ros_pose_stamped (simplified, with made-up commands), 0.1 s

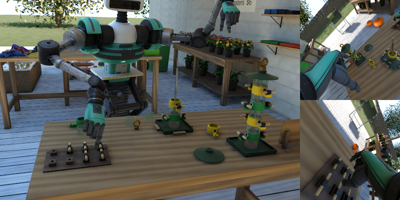R 607 -406 81, -5 -26 -96, 98 -21 1, 46, tips 15 5 124, 15 88 125, 7 43 74, -10 40 66, -22 39 59. L 557 301 480, 0 -1 -100, -88 48 -1, 72, tips 15 12 123, 15 -106 124, 6 -43 74, -10 -40 66, -21 -39 60. Base. Camera 1486 -736 546, -79 52 -31, 54 84 3
right_pose: {position: {x: 0.6070, y: -0.4062, z: 0.0808}, orientation: {x: 0.772, y: 0.621, z: -0.104, w: 0.087}}
right_gripper: {position: 0.0457}
right_thumb: {thumb_x: 0.0146, thumb_y: 0.0052, thumb_z: 0.1241}
right_index: {index_x: 0.0153, index_y: 0.0884, index_z: 0.1252}
right_middle: {middle_x: 0.0065, middle_y: 0.0435, middle_z: 0.0742}
right_ring: {ring_x: -0.0099, ring_y: 0.0405, ring_z: 0.0657}
right_little: {little_x: -0.0218, little_y: 0.0393, little_z: 0.0591}
left_pose: {position: {x: 0.5570, y: 0.3007, z: 0.4800}, orientation: {x: 0.509, y: -0.861, z: 0.003, w: 0.000}}
left_gripper: {position: 0.0718}
left_thumb: {thumb_x: 0.0152, thumb_y: 0.0123, thumb_z: 0.1230}
left_index: {index_x: 0.0153, index_y: -0.1056, index_z: 0.1237}
left_middle: {middle_x: 0.0061, middle_y: -0.0435, middle_z: 0.0743}
left_ring: {ring_x: -0.0097, ring_y: -0.0403, ring_z: 0.0663}
left_little: {little_x: -0.0215, little_y: -0.0386, little_z: 0.0599}
base: {forward: 0.0000, left: 0.0000, turn_left: 0.000}

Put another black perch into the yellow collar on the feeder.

right_pose: {position: {x: 0.6130, y: -0.4359, z: 0.0754}, orientation: {x: 0.797, y: 0.586, z: -0.117, w: 0.090}}
right_gripper: {position: 0.0454}
right_thumb: {thumb_x: 0.0145, thumb_y: 0.0054, thumb_z: 0.1241}
right_index: {index_x: 0.0153, index_y: 0.0886, index_z: 0.1252}
right_middle: {middle_x: 0.0065, middle_y: 0.0435, middle_z: 0.0743}
right_ring: {ring_x: -0.0099, ring_y: 0.0406, ring_z: 0.0656}
right_little: {little_x: -0.0216, little_y: 0.0393, little_z: 0.0591}
left_pose: {position: {x: 0.5570, y: 0.3009, z: 0.4797}, orientation: {x: 0.509, y: -0.861, z: 0.003, w: 0.000}}
left_gripper: {position: 0.0715}
left_thumb: {thumb_x: 0.0151, thumb_y: 0.0120, thumb_z: 0.1231}
left_index: {index_x: 0.0156, index_y: -0.1057, index_z: 0.1242}
left_middle: {middle_x: 0.0062, middle_y: -0.0434, middle_z: 0.0742}
left_ring: {ring_x: -0.0097, ring_y: -0.0404, ring_z: 0.0661}
left_little: {little_x: -0.0213, little_y: -0.0386, little_z: 0.0598}
